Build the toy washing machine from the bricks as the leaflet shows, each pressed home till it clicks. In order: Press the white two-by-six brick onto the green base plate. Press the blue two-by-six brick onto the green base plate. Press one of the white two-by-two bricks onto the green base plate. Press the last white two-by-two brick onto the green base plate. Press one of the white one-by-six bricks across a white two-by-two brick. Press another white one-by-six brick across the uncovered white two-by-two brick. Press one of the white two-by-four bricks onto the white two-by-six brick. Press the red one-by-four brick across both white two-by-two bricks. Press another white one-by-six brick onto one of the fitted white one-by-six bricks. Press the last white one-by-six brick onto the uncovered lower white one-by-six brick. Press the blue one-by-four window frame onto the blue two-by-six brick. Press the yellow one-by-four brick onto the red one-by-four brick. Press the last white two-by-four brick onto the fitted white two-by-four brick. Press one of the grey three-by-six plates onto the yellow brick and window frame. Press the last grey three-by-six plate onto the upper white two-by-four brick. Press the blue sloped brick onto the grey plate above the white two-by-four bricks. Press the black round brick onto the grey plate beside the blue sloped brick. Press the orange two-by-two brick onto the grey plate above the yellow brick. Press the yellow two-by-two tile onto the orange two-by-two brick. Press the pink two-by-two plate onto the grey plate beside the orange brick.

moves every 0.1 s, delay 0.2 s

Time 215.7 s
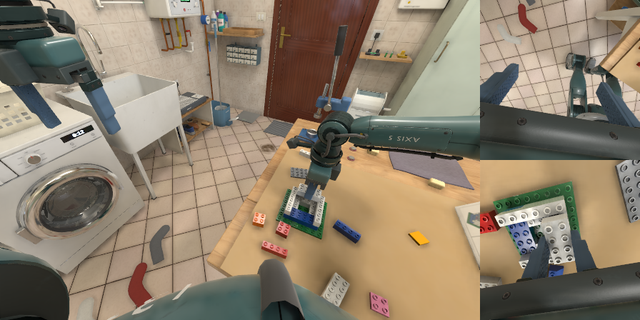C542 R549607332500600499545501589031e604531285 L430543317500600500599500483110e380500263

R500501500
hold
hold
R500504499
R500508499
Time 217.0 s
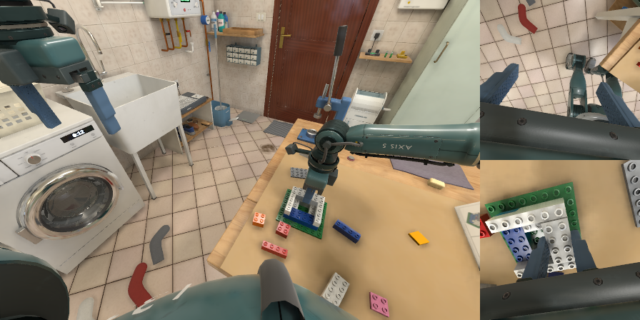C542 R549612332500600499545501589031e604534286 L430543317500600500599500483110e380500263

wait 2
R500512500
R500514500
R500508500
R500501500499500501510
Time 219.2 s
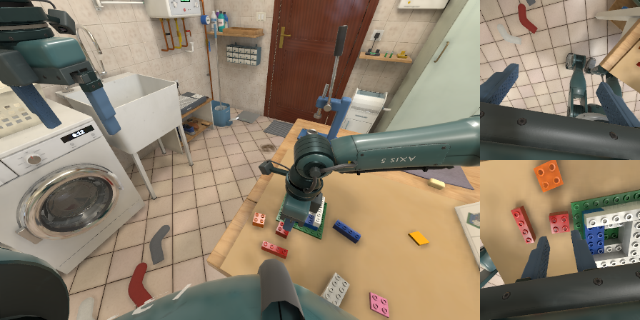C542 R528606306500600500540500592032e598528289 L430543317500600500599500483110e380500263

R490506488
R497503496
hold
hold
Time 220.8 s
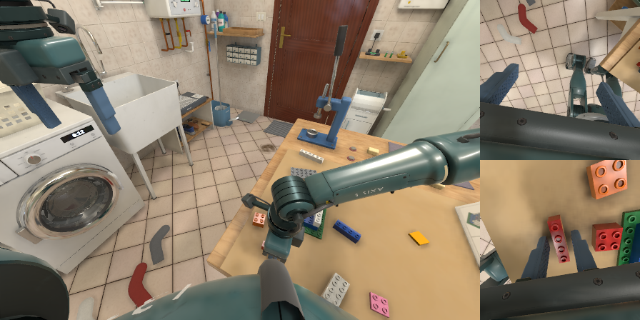C542 R520619296500600500538500592032e590535294 L430543317500600500599500483110e380500263

hold
hold
hold
hold
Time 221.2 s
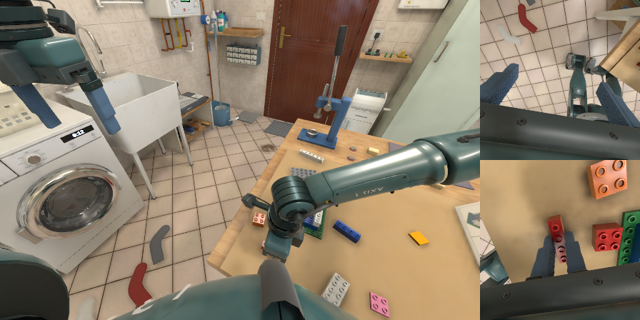C542 R520619296500600500538500592015e590535294 L430543317500600500599500483110e380500263

R500498500
R501487501500501500500
R503474502
R508463509500501500500
R515459517500502500500e518475485
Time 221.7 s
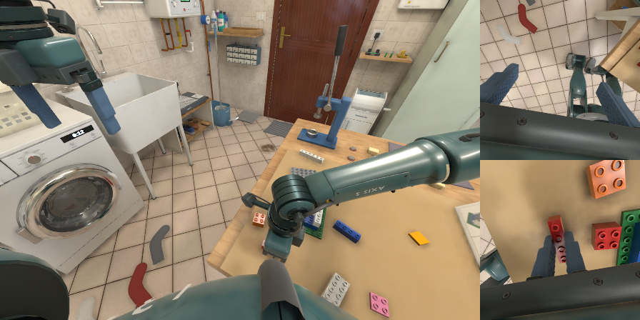C542 R520617296500600500539500592015e591534294 L430543317500600500599500483110e380500263

R525467527499503500500e520482483
R532479534e522492483
R535491537500502499500e519499486
R535500537500502499500
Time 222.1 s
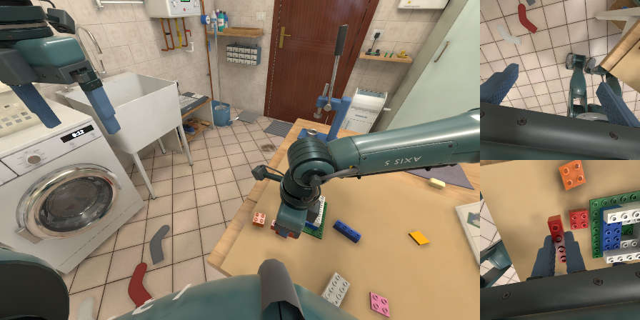C542 R527602303500600500541500591015e598525288 L430542317500600500599500483110e380500263

R531507533500502499500
R525512527500502500500
R516515517
R508514508
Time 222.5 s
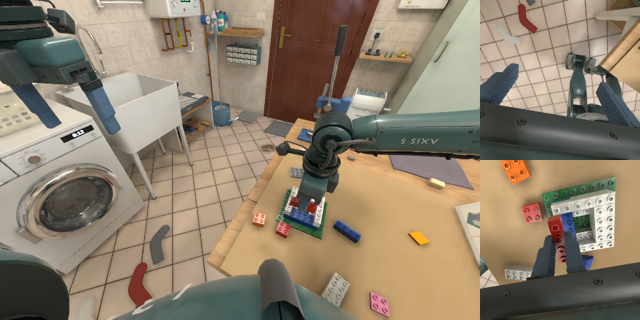C542 R540600318500600499544501590015e605526284 L430543317500600500599500483110e380500263

R502509503
R500503501
hold
hold
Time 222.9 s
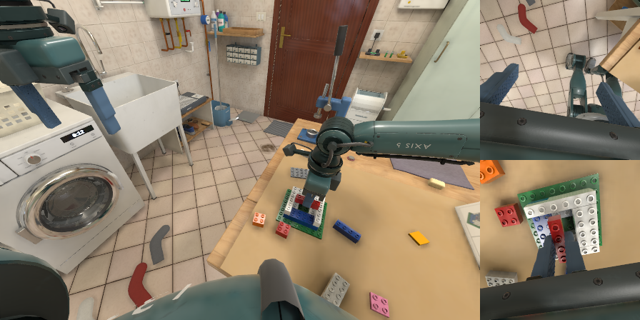C542 R545606323500600499545501589015e606530283 L430543317500600500599500483110e380500263

R500500500
hold
R500503501
R500505501
R500505500
R500503500
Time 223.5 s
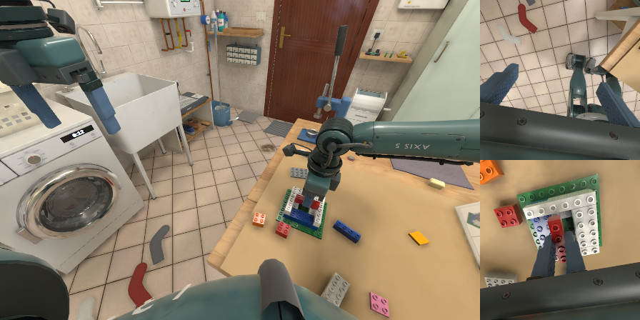C542 R545606323500600499545501589015e606530283 L430543317500600500599500483110e380500263

R500503500
R500504500
hold
hold
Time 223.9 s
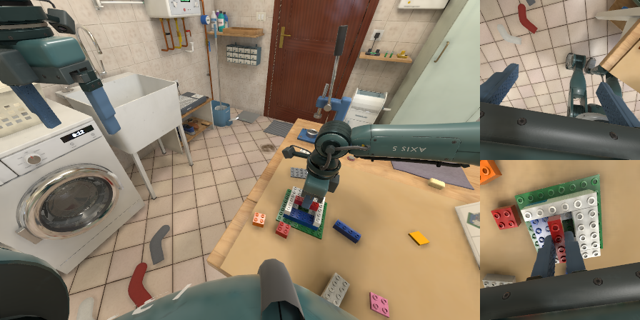C542 R545608323500600499545501589015e606531284 L430543317500600500599500483110e380500263

hold
R500504500
R500508499
R500508499
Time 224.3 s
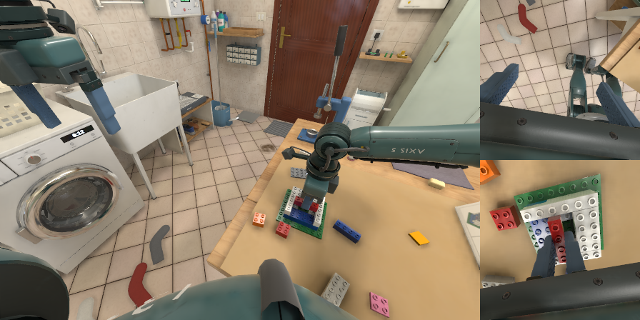C542 R545609323500600499545501589015e606531284 L430543317500600500599500483110e380500263

R500505500
R500503500
R500503500
R500505500
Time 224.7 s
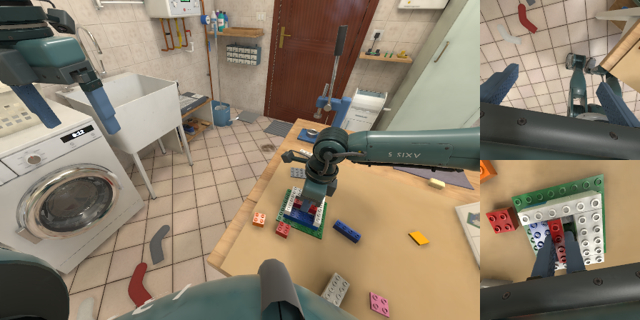C542 R545611323500600499545501589015e605533284 L430543317500600500599500483110e380500263

R500507500
R500510500
R500511500
R500512500
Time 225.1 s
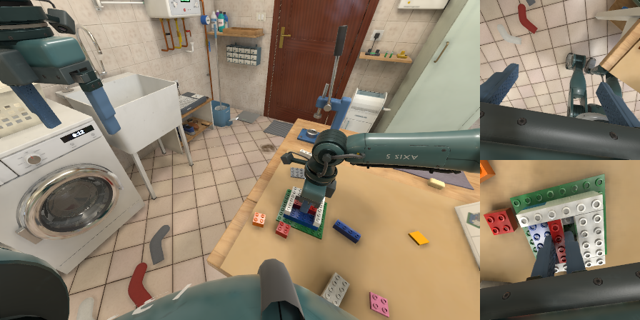C542 R545613323500600499545500589015e605533285 L430543317500600500599500483110e380500263

hold
hold
R500506500
R500501500499500500510
R500499500499500500508
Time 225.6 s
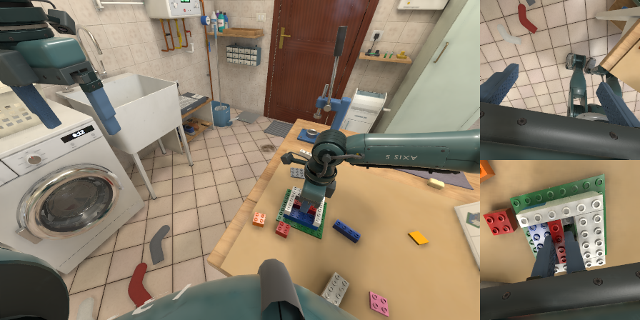C541 R545613323500600500545500589015e605534285 L430543317500600500599500483110e380500263

hold
hold
R500498500
R501488500
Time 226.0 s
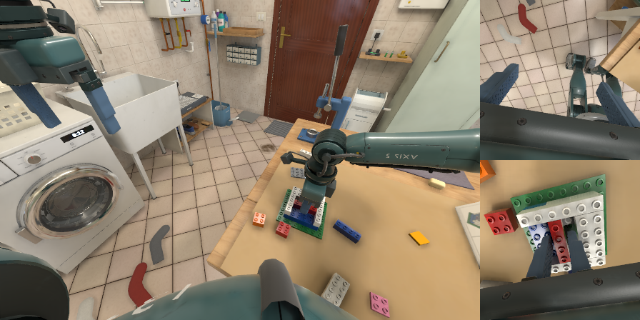C542 R545612323500600499545501589023e605534285 L430542317500600500599500483110e380500263

R504477502501501500509e503486495
R518474508501503501500e511487488
R534479515500506500500e515490484
R545485520500508500500
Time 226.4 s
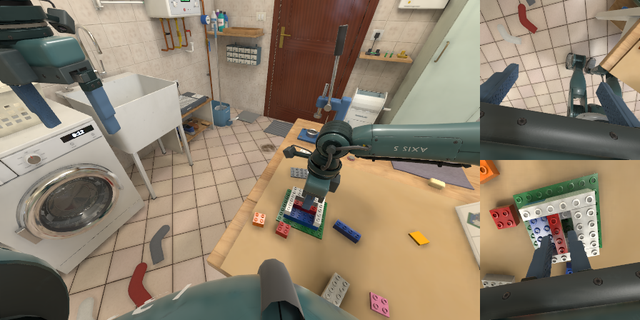C542 R546606323500600500546500589028e606531284 L430542317500600500599500483110e380500263

R547489521500509500500
R547492521500509500500
R546494520501508500500
R539496517501507499500
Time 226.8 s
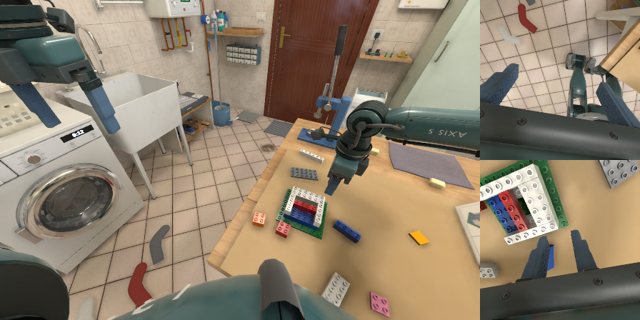C542 R565600332500600500556501583032e612528277 L430542317500600500599500483110e380500263

R529497513500505499500
R516498507
R506500502500501500500
hold
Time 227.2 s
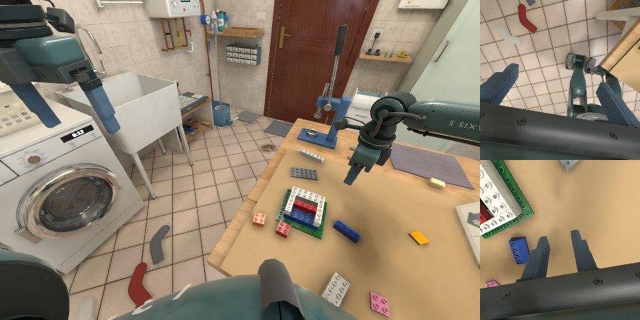C542 R579598338500600500563500578032e616529273 L430542317500600500599500483110e380500263

hold
R499500500
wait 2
R499500500
hold
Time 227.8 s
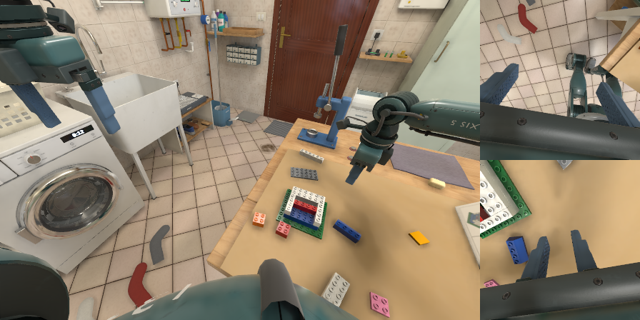C542 R580598338500600500563500577032e616530273 L430542317500600500599500483110e380500263

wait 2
B501502504
B506509515
B513518530
B518525543
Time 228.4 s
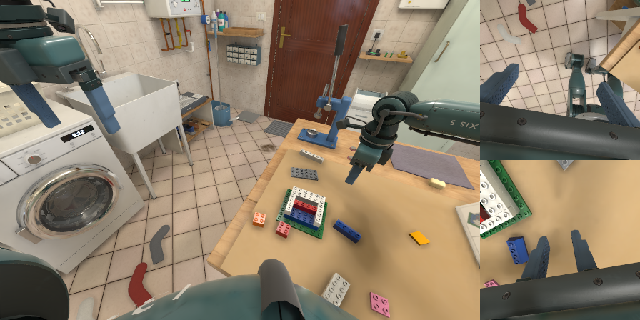C542 R579598338500600500563500577032e615529273 L430542317500600500599500483110e380500263

B520529550
B520529549
B517524541
B511515527
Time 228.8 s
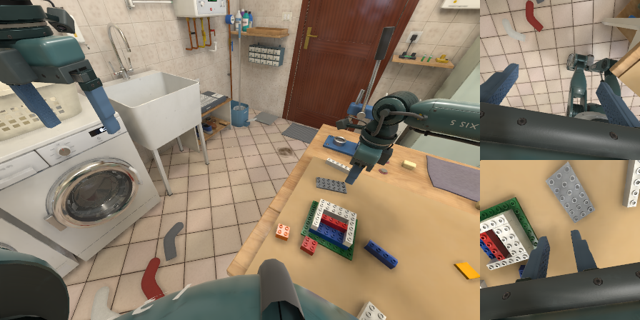C542 R579598338500600500563500578032e616529273 L430542317500600500599500483110e380500262

B504506511
hold
hold
hold
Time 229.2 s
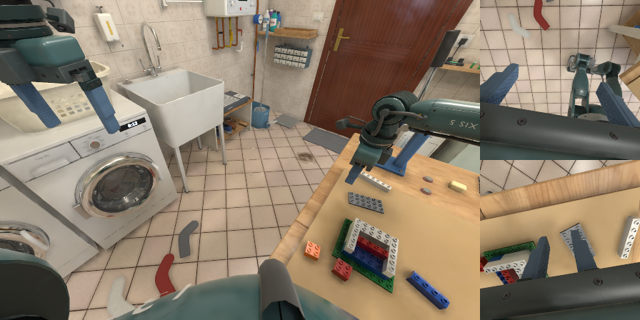C542 R580598338500600500563500577032e616529273 L430543317500600500599500483110e380500262

hold
hold
hold
R509503504500502500500
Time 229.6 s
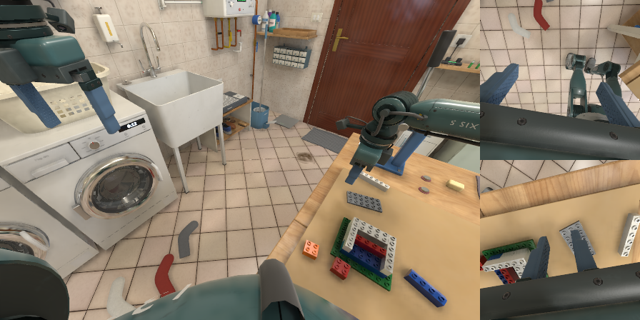C542 R579598338500600500563500577032e616529273 L430542317500600500599500483110e380500263

R520505509500503500500
R531509514500505500500
R537511517500506500500
R541512518500507500500
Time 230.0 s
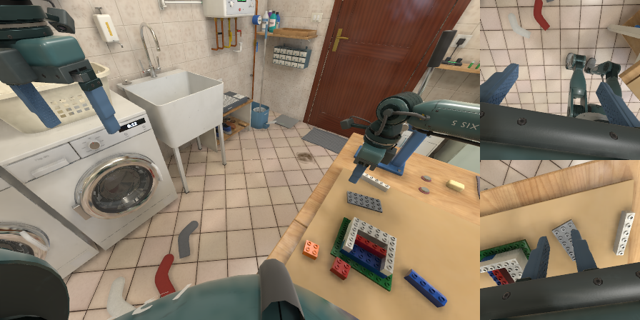C542 R585599341500600500566500576032e616530273 L430542317500600500599500483110e380500263

R541512518500507500500
R541513519500507500500
R540513518500507499500
R533513514500506499500
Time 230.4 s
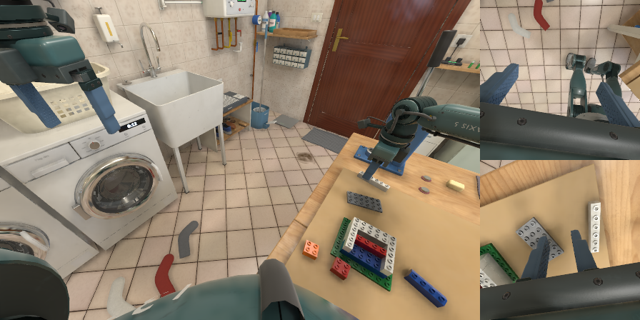C542 R602604349499600500573501568032e615535275 L430542317500600500599500483110e380500263

R523511510501504500500
R512506506501502500500
hold
hold
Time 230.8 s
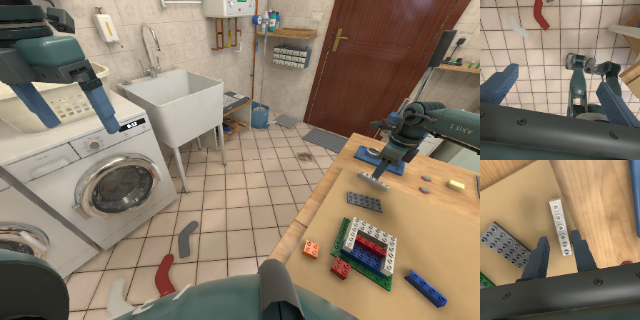C542 R614610354499600500578501563032e611540280 L430542317500600500599500483110e380500263

hold
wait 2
R501500500
R502500501
hold
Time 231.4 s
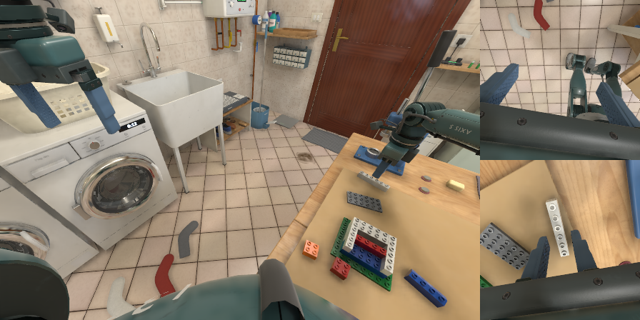C542 R614610354500600500578500563032e611540280 L430542317500600500599500483110e380500263

hold
hold
R498505498
R497510497
